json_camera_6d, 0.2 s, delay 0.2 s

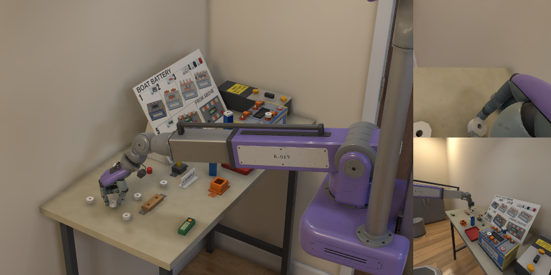R -296 205 2059, 0 86 50, -99 5 -9, 3, tips 15 31 121, 16 65 122, 7 33 80, -8 30 73, -16 31 63. Base. Camera 1245, 0 -86 -50
{"arm": {"position": [-0.296, 0.205, 2.059], "rotation": [0.105, 0.501, -0.859, -0.994, 0.049, -0.093], "gripper": 0.003, "thumb": [0.015, 0.031, 0.121], "index": [0.016, 0.065, 0.122], "middle": [0.007, 0.033, 0.080], "ring": [-0.008, 0.030, 0.073], "little": [-0.016, 0.031, 0.063]}, "base": [0.000, 0.000, 0.000]}

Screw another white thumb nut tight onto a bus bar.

{"arm": {"position": [-0.296, 0.188, 2.049], "rotation": [0.105, 0.501, -0.859, -0.994, 0.050, -0.093], "gripper": 0.000, "thumb": [0.016, 0.043, 0.118], "index": [0.017, 0.054, 0.120], "middle": [0.007, 0.032, 0.074], "ring": [-0.008, 0.028, 0.067], "little": [-0.016, 0.030, 0.058]}, "base": [0.000, 0.000, 0.000]}
